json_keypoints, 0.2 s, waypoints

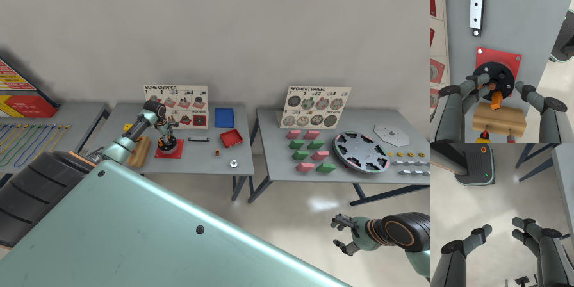R 319 -358 222, 0 0 -100, 100 0 0, 34, tips 0 -26 146, 12 25 147, -12 25 147. L 443 485 148, 2 2 -100, -85 -52 -3, 43, tips 0 31 146, 12 -29 146, -12 -29 146. Base. Camera 117 31 830, 50 24 -83, 43 -90 0
{"right": {"points": [319.4, -358.4, 342.3, 292.2, -358.3, 222.4, 345.9, -358.2, 222.2], "thumb": [0.0, -26.2, 145.7], "index": [11.5, 24.6, 146.6], "middle": [-11.5, 24.6, 146.6]}, "left": {"points": [440.4, 482.5, 268.4, 416.5, 468.3, 147.5, 470.2, 501.0, 149.4], "thumb": [0.0, 30.7, 145.6], "index": [11.5, -29.4, 146.3], "middle": [-11.5, -29.3, 146.3]}, "base": [0.0, 0.0, 0.000]}

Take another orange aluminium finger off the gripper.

{"right": {"points": [319.3, -358.3, 342.4, 292.2, -358.3, 222.5, 345.7, -358.2, 222.3], "thumb": [0.0, -26.2, 146.1], "index": [11.5, 24.7, 146.2], "middle": [-11.5, 24.7, 146.2]}, "left": {"points": [423.6, 524.6, 271.3, 404.9, 505.4, 150.2, 448.6, 550.6, 152.6], "thumb": [0.0, 30.6, 145.5], "index": [11.5, -29.3, 146.2], "middle": [-11.5, -29.3, 146.2]}, "base": [0.1, 0.0, 0.000]}
